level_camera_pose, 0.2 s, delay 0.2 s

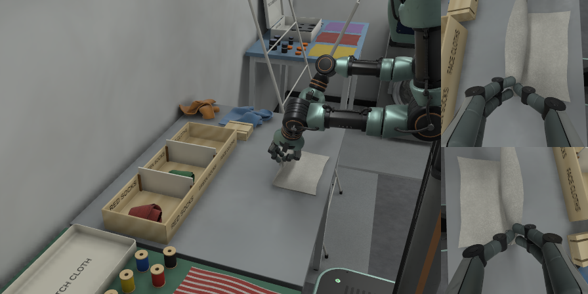R 268 694 1341, -40 86 -32, -87 -24 43, 0, tips 0 -8 144, 12 5 146, -12 8 146. L 187 694 1145, -5 86 51, 92 24 -32, 0, tips 0 7 144, 12 -6 145, -12 -9 146. Base. Camera 800, -1 50 87, 100 1 0
R567674585460586468413476543000t500500500i500500500m500500500 L547673536495586551592524468000t500500500i500500500m500500500 B500500500

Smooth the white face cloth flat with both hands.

R577677581452583472417467544000t500501500m500497499 L557677532486583553590533471000t500499500m500501500
